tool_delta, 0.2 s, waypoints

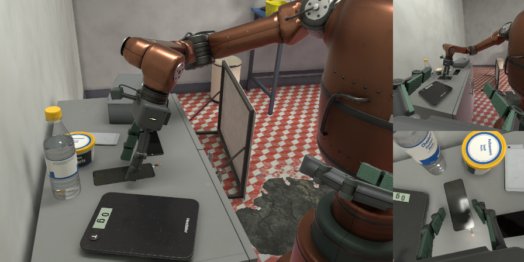R -148 524 747, -33 94 -10, -30 0 95, 79. L 218 309 447, -53 11 84, 81 38 46, 138. Camera 1356, 2 50 87, 100 -4 0

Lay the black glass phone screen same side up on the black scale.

R504499504500501500500 L500500500
